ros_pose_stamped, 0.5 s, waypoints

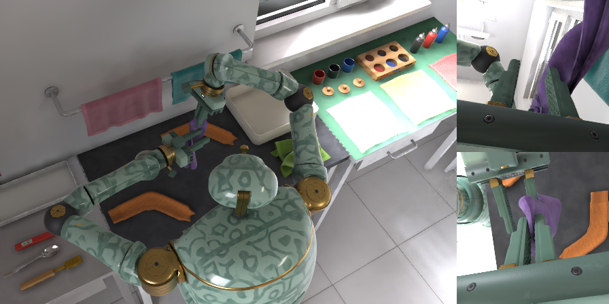R 475 -68 348, -5 34 -94, 99 14 0, 7. L 454 -72 283, 14 -99 -5, 99 14 -1, 32. Base. Camera -289 329 1451, 46 -32 -83, -49 -87 6
right_pose: {position: {x: 0.4746, y: -0.0682, z: 0.3477}, orientation: {x: -0.644, y: -0.744, z: -0.117, w: 0.133}}
right_gripper: {position: 0.0069}
left_pose: {position: {x: 0.4542, y: -0.0720, z: 0.2832}, orientation: {x: 0.473, y: 0.549, z: -0.453, w: 0.519}}
left_gripper: {position: 0.0321}
base: {forward: 0.0000, left: 0.0000, turn_left: 0.000}

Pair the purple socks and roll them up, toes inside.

right_pose: {position: {x: 0.4623, y: -0.0694, z: 0.3351}, orientation: {x: -0.645, y: -0.744, z: -0.112, w: 0.134}}
right_gripper: {position: 0.0048}
left_pose: {position: {x: 0.4542, y: -0.0721, z: 0.2832}, orientation: {x: 0.473, y: 0.549, z: -0.453, w: 0.519}}
base: {forward: 0.0000, left: 0.0001, turn_left: 0.000}
